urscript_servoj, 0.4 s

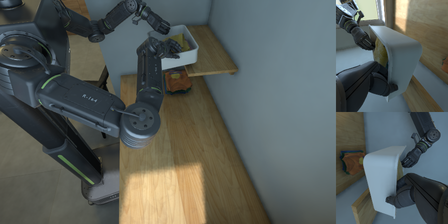R joints 67 41 -75 119 30 -48 -15, 553 -24 446, 83 -3 -56, 6 100 4, 0, tips 13 35 104, 18 45 105, 4 46 105, -11 46 103, -24 43 92. L joints 28 39 -13 113 61 -66 -81, 580 213 444, 83 7 -56, -2 100 9, 0, tips 13 -35 104, 18 -47 105, 4 -47 105, -10 -46 102, -23 -45 92. Torso joints 931. Base. Camera 297 -626 864, 21 58 -78, 95 -32 2
servoj([1.1656, 0.7130, -1.3029, 2.0821, 0.5183, -0.8323, -0.2685]) # right
rq_move(255) # right
set_thumb([0.013, 0.035, 0.104]) # right
set_index([0.018, 0.045, 0.105]) # right
set_middle([0.004, 0.046, 0.105]) # right
set_ring([-0.011, 0.046, 0.103]) # right
set_little([-0.024, 0.043, 0.092]) # right
servoj([0.4875, 0.6754, -0.2192, 1.9751, 1.0563, -1.1558, -1.4067]) # left
rq_move(255) # left
set_thumb([0.013, -0.035, 0.104]) # left
set_index([0.018, -0.047, 0.105]) # left
set_middle([0.004, -0.047, 0.105]) # left
set_ring([-0.010, -0.046, 0.102]) # left
set_little([-0.023, -0.045, 0.092]) # left
set_torso([0.931])
set_base([0.000, 0.000, 0.0000])

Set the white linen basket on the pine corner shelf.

servoj([1.2351, 0.6546, -1.3195, 1.8831, 0.6618, -0.7468, -0.3672]) # right
set_thumb([0.015, 0.055, 0.095]) # right
set_index([0.017, 0.035, 0.100]) # right
set_middle([0.004, 0.040, 0.102]) # right
set_ring([-0.010, 0.042, 0.102]) # right
servoj([0.6620, 0.5990, -0.2970, 1.7447, 1.0738, -1.1825, -1.4948]) # left
set_thumb([0.015, -0.053, 0.097]) # left
set_index([0.017, -0.041, 0.102]) # left
set_middle([0.004, -0.041, 0.102]) # left
set_ring([-0.010, -0.044, 0.101]) # left
set_little([-0.023, -0.044, 0.092]) # left
set_base([0.000, 0.000, 0.0004])
